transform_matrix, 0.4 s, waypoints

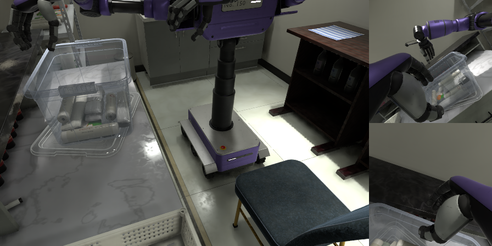R 380 -1063 1232, 28 -17 -95, -17 -98 13, 73, tips 26 32 217, 37 131 219, 7 132 219, -22 132 213, -48 136 191. L 415 -451 1223, -6 -49 -87, 11 86 -50, 90, tips 27 -24 217, 37 -140 219, 7 -140 219, -22 -141 213, -48 -145 191. Camera 1514 -821 1565, -76 25 -60, 33 94 -3
right matrix: 0.946 -0.167 0.277 0.380 -0.122 -0.977 -0.174 -1.063 0.299 0.131 -0.945 1.232; gripper: 0.073; thumb: 0.026 0.032 0.217; index: 0.037 0.131 0.219; middle: 0.007 0.132 0.219; ring: -0.022 0.132 0.213; little: -0.048 0.136 0.191
left matrix: -0.992 0.108 -0.061 0.415 0.124 0.860 -0.495 -0.451 -0.001 -0.499 -0.867 1.223; gripper: 0.090; thumb: 0.027 -0.024 0.217; index: 0.037 -0.140 0.219; middle: 0.007 -0.140 0.219; ring: -0.022 -0.141 0.213; little: -0.048 -0.145 0.191

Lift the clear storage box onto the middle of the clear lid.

right matrix: 0.947 -0.158 0.280 0.368 -0.113 -0.979 -0.171 -1.002 0.301 0.130 -0.945 1.281; middle: 0.007 0.132 0.220
left matrix: -0.993 0.104 -0.058 0.415 0.119 0.858 -0.499 -0.451 -0.002 -0.502 -0.865 1.224; gripper: 0.091; index: 0.037 -0.141 0.219
